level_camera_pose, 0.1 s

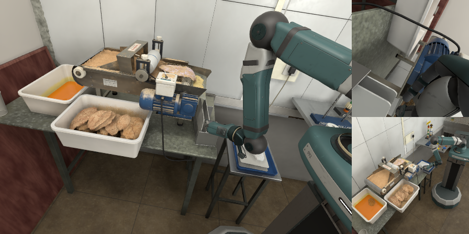R 232 522 670, 7 34 94, -100 -1 8, 2, tips 15 34 124, 16 59 125, 6 44 75. Base. Camera 1465, 7 60 79, 99 -12 0
R558630417507534594400499508002t500500500i500500500m500500500 B500500500

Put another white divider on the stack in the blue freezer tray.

R557639419505522597400500506002
